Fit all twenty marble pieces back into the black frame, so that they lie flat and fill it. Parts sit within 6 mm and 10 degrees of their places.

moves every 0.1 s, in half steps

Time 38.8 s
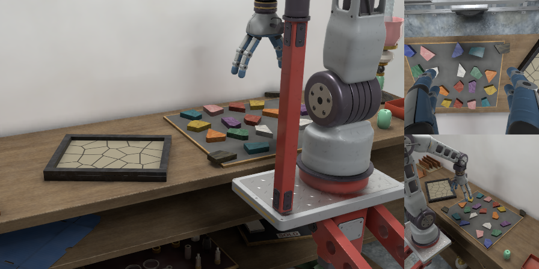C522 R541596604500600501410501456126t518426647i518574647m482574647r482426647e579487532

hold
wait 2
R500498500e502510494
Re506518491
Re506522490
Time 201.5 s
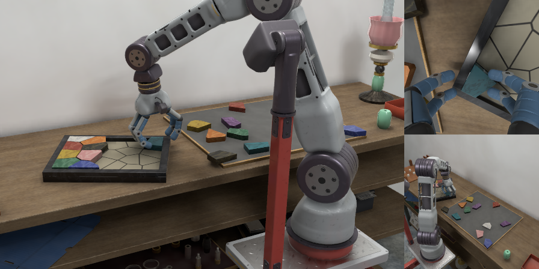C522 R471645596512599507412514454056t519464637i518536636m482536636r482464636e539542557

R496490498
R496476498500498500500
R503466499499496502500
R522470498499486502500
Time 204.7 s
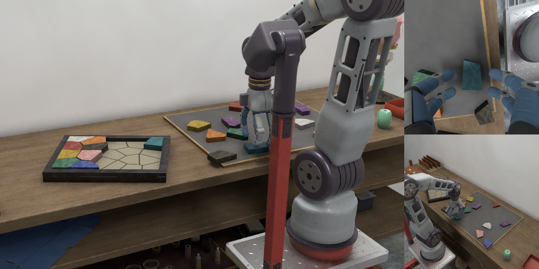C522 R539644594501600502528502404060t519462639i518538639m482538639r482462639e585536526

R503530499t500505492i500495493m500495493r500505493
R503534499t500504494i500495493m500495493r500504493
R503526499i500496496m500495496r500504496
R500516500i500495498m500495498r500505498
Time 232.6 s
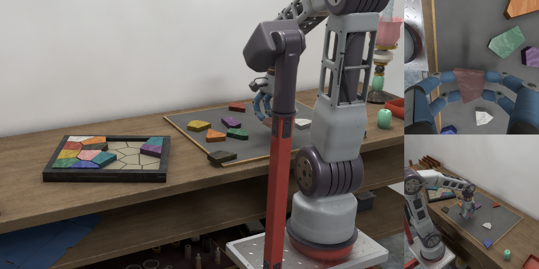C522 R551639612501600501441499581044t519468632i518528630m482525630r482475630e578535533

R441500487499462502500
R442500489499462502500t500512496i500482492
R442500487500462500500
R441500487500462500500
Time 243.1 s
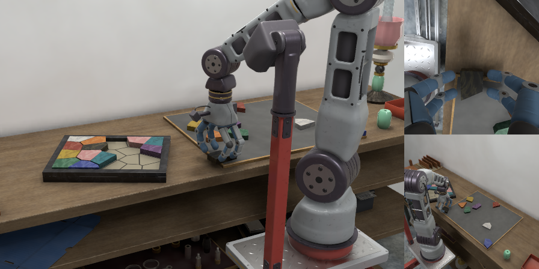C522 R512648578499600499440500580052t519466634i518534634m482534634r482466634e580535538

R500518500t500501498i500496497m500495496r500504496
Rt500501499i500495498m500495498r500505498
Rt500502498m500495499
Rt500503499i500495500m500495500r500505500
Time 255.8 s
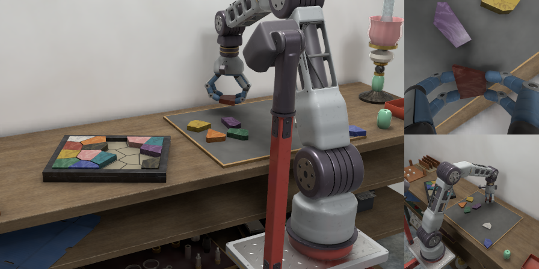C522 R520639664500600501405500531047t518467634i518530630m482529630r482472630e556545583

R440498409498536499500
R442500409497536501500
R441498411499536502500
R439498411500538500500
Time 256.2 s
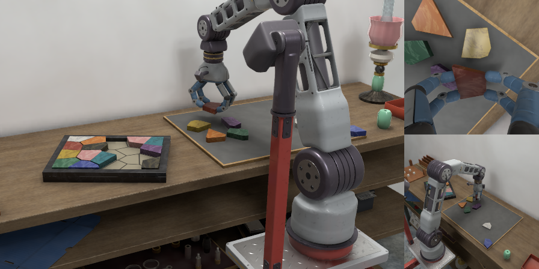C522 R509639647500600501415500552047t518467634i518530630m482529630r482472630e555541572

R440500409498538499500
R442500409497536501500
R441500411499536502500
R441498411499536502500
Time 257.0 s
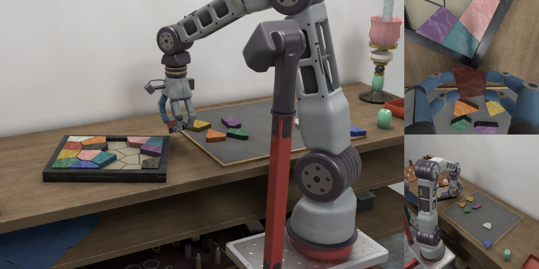C522 R482639605500600502458498591047t518467634i518530630m482529630r482472630e552538556

R441500411497538501500
R441502411500538500500
R442500409500536500500
R442502409499536502500
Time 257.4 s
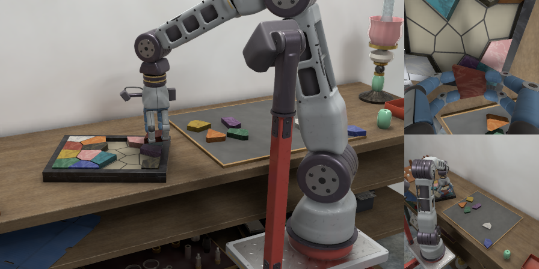C522 R469640586500600502484498599047t518467634i518530630m482529630r482472630e547539552

R443504412499536502500
R449508423500532500500
R458514438500526500500
R473516461499518502500
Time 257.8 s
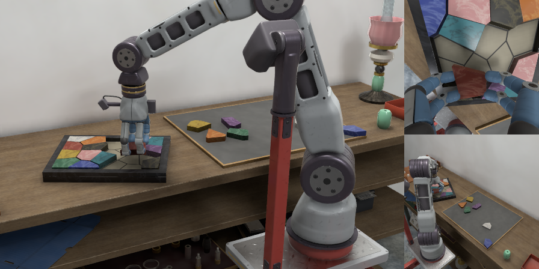C522 R458641570500600502508498600047t518467634i518530630m482529630r482472630e541540549

R487518480497512501500
R497510492
hold
hold
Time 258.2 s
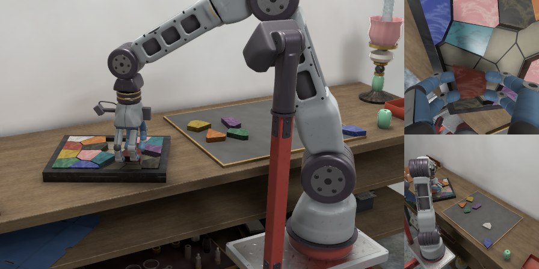C522 R456644567500600501513499599047t518467634i518530630m482529630r482472630e539541548

hold
R499514502502502501500t500507498i500492498m500491497r500508498
R499526502501502503500t500499500i500499500m500499500r500501500
R499522502t500499501i500501500m500501500r500499500
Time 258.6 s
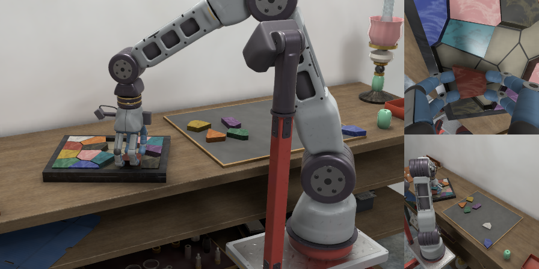C522 R456647567499600502514498599048t518466634i518531631m482529631r482472630e538541549

R499512502
R500502500498500499500t500500502m500501500
R500494500496500498500t500500502i500501501m500501500r500499500
R500490500492500499500t500492507i500505506m500506504r500495504
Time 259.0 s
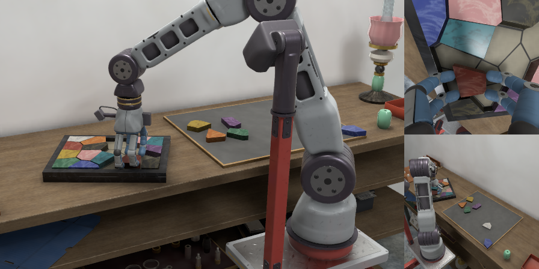C522 R456647567499600500514500599052t518465637i518532631m482531631r482470630e537542549

R499488502487500501500t500495505i500506508m500507507r500493508
R496486500483498504500t500498502i500504505
R493486497481496503500t500502498r500497503
R496492490488496502500t501503497r500499501
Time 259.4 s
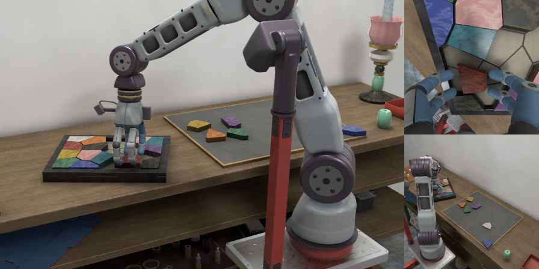C522 R455645566498599488512512599060t518461640i518538638m482538637r482463638e537542551

R500498483t501500498
R503500476t500501498
R504502474t500500499
R505500478
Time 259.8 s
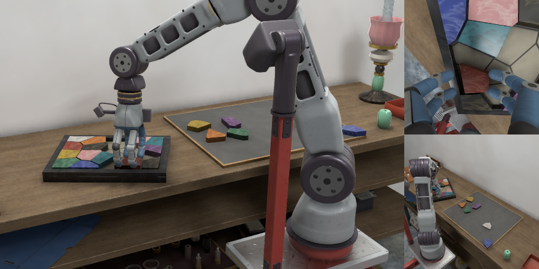C522 R456645561498599488511513599059t518463638i518538638m482538638r482463638e538541550

R502500484
R502500490
R500500494
hold
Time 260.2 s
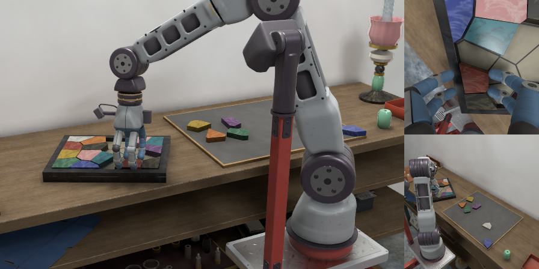C522 R456644559498599488511513599059t519462638i518538638m482538638r482463638e539541549

hold
hold
R501496503
R502492505
R504478506
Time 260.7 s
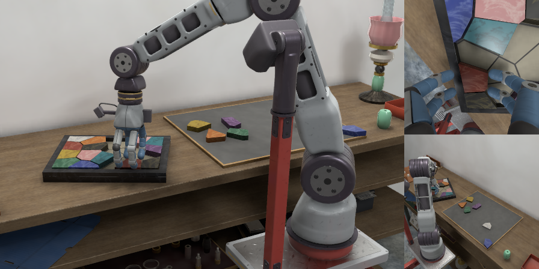C522 R456644560498599487511513599059t519462638i518538638m482538638r482463638e539541549

R510468508
R534468522
R558480539503502499500
R577488551
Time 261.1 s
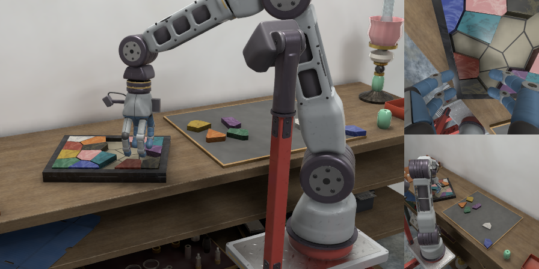C522 R461638563497599488512512599059t519462638i518538638m482538638r482463638e547539549

R585494556503502499500
R590496560503504499500
R590498560503504497500
R590498560505502498500
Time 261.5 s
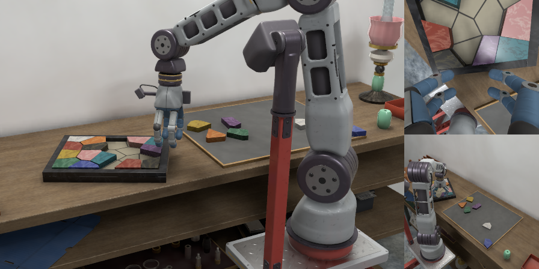C522 R482637577498599490514510598059t519462638i518538638m482538638r482463638e560536548

R588498559
R588498559503502499500
R590500560503504497500
R590500560505504498500
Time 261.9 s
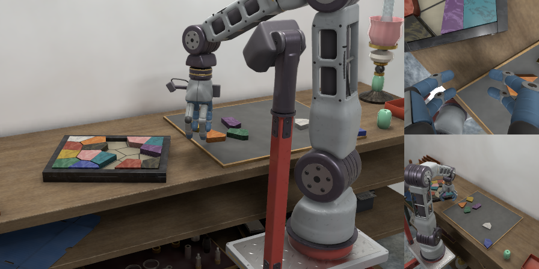C522 R502637590498600492516508598059t519462638i518538638m482538638r482463638e570535544

R588500559
R590498560503502497500
R589498562505502498500
R589500562505502498500
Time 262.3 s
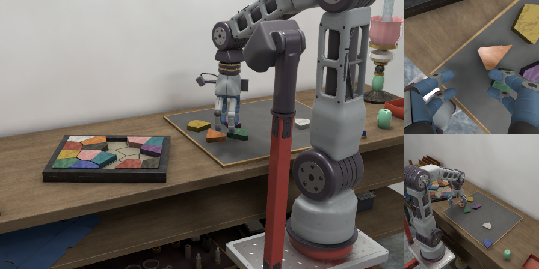C522 R521637603498600494518506598059t519462638i518538638m482538638r482463638e575534541

R590500560
R590498560503502497500
R589498562505504498500
R589500562
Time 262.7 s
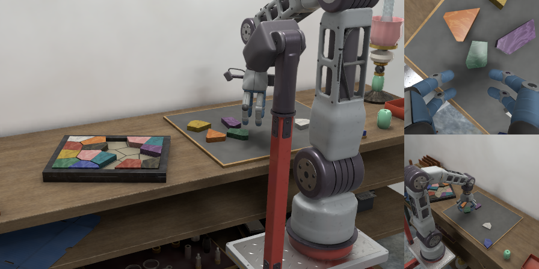C522 R538637614499600496520504598059t519462638i518538638m482538638r482463638e575534540

R589500562503502497500
R589500562505502498500
R589500562505504498500
R589504562
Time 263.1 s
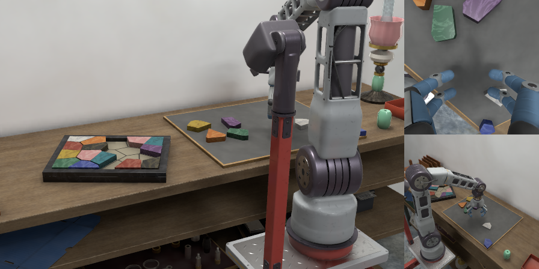C522 R559637628499600499522501598059t519462638i518538638m482538638r482463638e574535545

R587508561503502497500
R576516552503502497500
R559524541503502497500
R535526525503502499500
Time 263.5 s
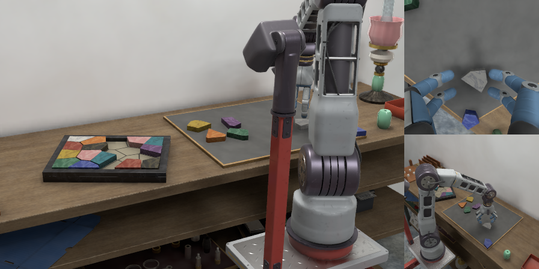C522 R576640639500600500524500597059t519462638i518538638m482538638r482463638e575535555

R517522511
R505514504
hold
hold
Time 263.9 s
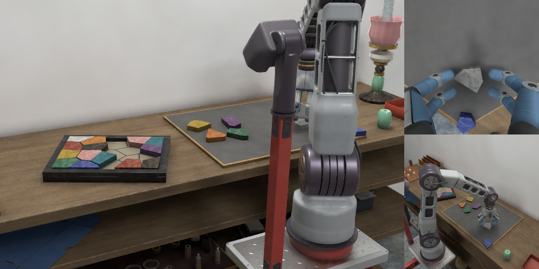C522 R578643640500600501524499597059t519462638i518538638m482538638r482463638e575536558

hold
R498516499t500504495i500496495m500496495r500503495
R498532499t500505493i500495493m500495493r500505493
R500534500t500504495i500495494m500495494r500505494
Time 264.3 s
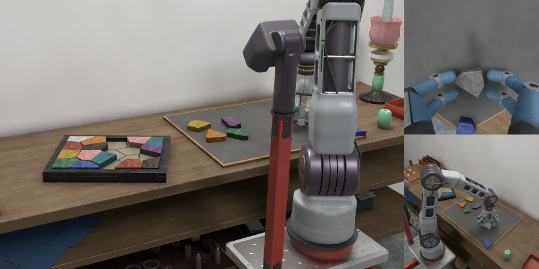C522 R578647640500600501524499597050t519467632i518533632m482533632r482467632e575536559

R500528500501500498500t500502498i500495497m500495497r500505497
R500518500t500501499i500495499m500495499r500505499
Rt500501500i500495500m500495500
R500502500t500503500i500495500m500495500r500505500
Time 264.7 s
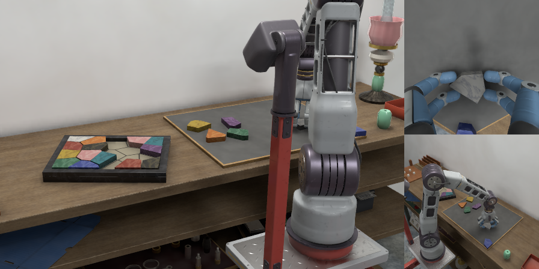C522 R578650640501600501524498597044t519468631i518528631m482528630r482471631e575537562

Rt500504500i500495500m500501500r500505500
Rt500499500i500495500r500500499
Rt500502500i500494498m500493498r500506498
Rt500506498i500488495m500486495r500512495
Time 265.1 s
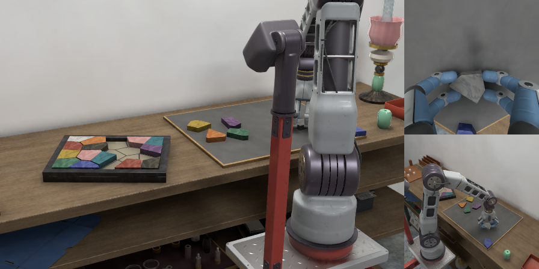C522 R578650640501600501524498597039t519470631i518525631m482526630r482473631e575537562

Rt500511496i500484492m500482492r500518492
Rm500484493
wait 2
R500496500
R500488500
R498472499
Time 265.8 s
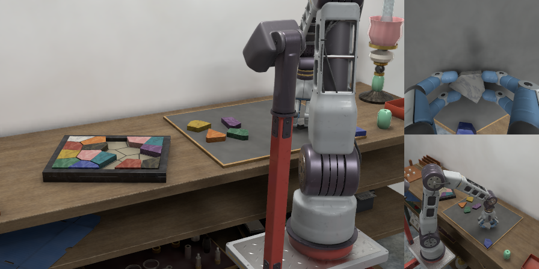C522 R578649640501600501524498597038t519470631i518524630m482526630r482473631e575536561

R491460496500496500500
R467456485500490500500
R440460473500484500500
R416472462500480500500
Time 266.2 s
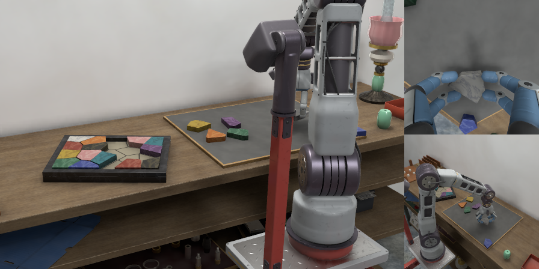C522 R573642638501600502519498598038t519470631i518524630m482526630r482473631e574535554

R403486456499476502500
R398494452499476502500
R397498452499476502500
R395500451500478500500
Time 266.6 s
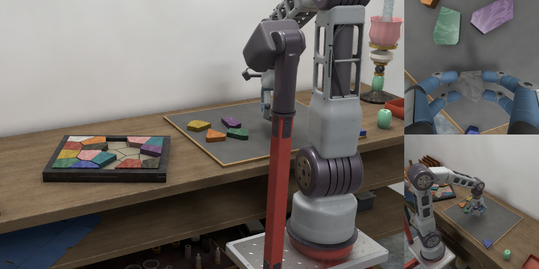C522 R549639627501600502500498600038t519470631i518524630m482526630r482473631e573535547

R397500452498478499500
R397500452497476501500
R397502452499476502500
R397502452499476502500
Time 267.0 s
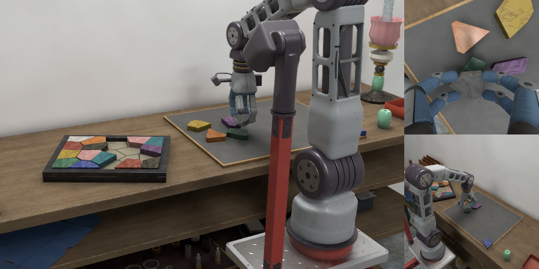C522 R527639617501600502483498598038t519470631i518524630m482526630r482473631e572535546

R397502452499476502500
R397502452499476502500
R397502452497476501500
R396502453497478501500
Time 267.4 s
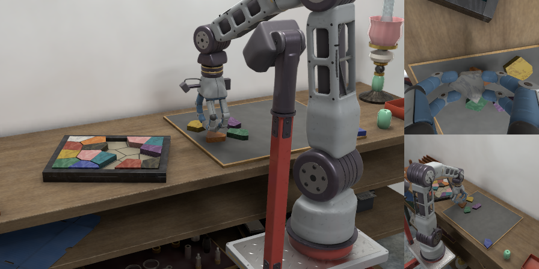C522 R505639607501600502465499594038t519470631i518524630m482526630r482473631e566535549

R396502453499478502500
R395502451499476502500
R395502451499476502500
R396502453499476502500
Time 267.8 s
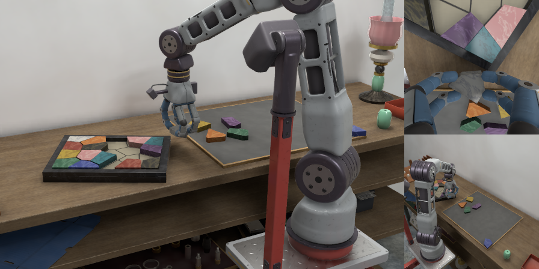C522 R483639596501600502450499586038t519470631i518524630m482526630r482473631e555537552

R398502454499476502500
R398504454497476501500
R400506453497478501500
R411510458500480500500
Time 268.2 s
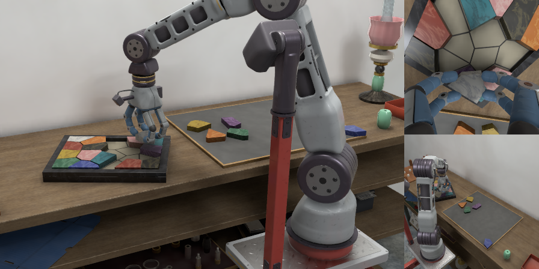C522 R461640587500600501435499576038t519470631i518524630m482526630r482473631e541541554

R429512467500484500500
R454516479499488502500
R476516490499492502500
R491510496
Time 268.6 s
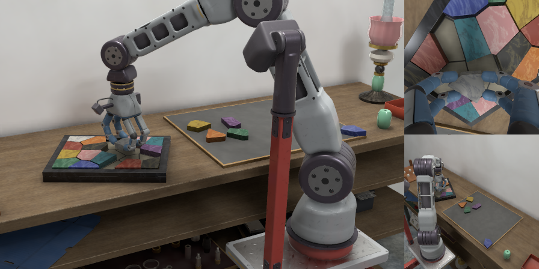C522 R451642582500600501429499570038t519470631i518524630m482526630r482473631e532545555

hold
hold
R500500500
R500502500t500508496i500489495m500488495r500514494
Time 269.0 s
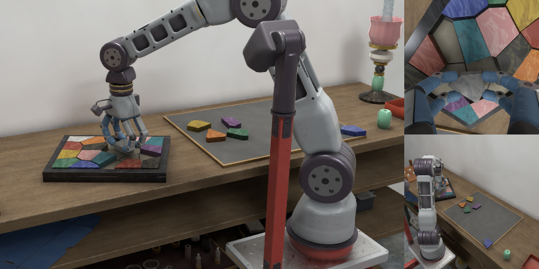C522 R450643581500600501428499570038t519470631i518524630m482526630r482473631e531545555

R500514500499498502500t500503499i500496499m500496499r500505499
R500524500t500499500i500500501m500500501r500499500
R500522500i500501500m500501500
R500514500t500498500r500499500
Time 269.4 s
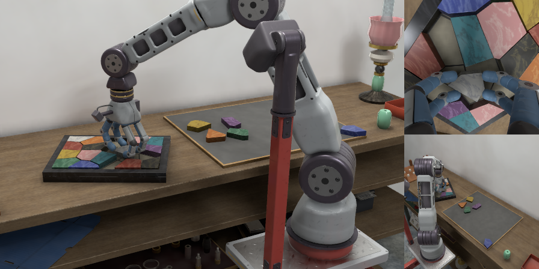C522 R450647581499600501427499569039t519469631i518525631m482526630r482472631e530545555

Ri500501499m500502499r500499500
R500502500499500497500t500496500i500504500m500504500r500496500
R500496500494500493500t500494505i500510504m500507504r500492504
R500490500489502489500i500510505m500507505r500493505
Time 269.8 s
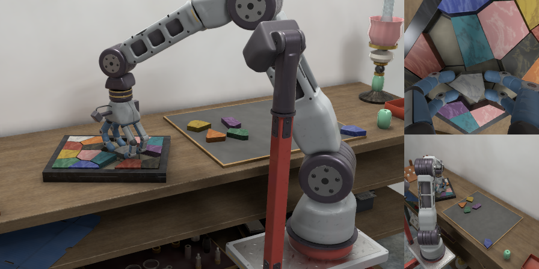C522 R450647581502600498428503569051t519464634i518531633m482532632r482466633e529546556

R505486498486508488500t499499502m500505504
R510486496486514488500t499502499r500499501
R512492498492522493500m500501501
R508496501497524497500t500501500
